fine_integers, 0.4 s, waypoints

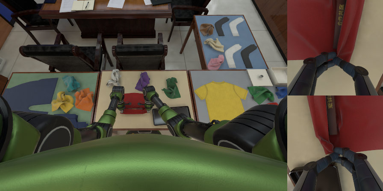R 353 -38 810, 0 0 -100, 100 0 0, 0, tips 0 0 140, 12 6 144, -12 2 143. L 354 182 809, 0 0 -100, -100 0 0, 0, tips 0 3 140, 12 -6 144, -12 -5 144. Base. Head 0 69. Camera 89 1 1808, 36 0 -93, 0 -100 0
35267,-3783,81039,-22167,-22227,33,0,0,-43,14019,1151,634,14419,-1152,187,14300,35422,18183,80916,22227,-22143,9,0,0,282,14027,1151,-575,14406,-1152,-509,14366,0,0,0,2,11983

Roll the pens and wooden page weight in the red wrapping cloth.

35652,-3758,79990,-22183,-22224,6,0,0,957,13419,1151,-566,13919,-1152,-613,13900,35707,18210,80106,22234,-22150,25,0,0,-818,13427,1152,526,13806,-1151,491,13867,4,-2,0,5,11983
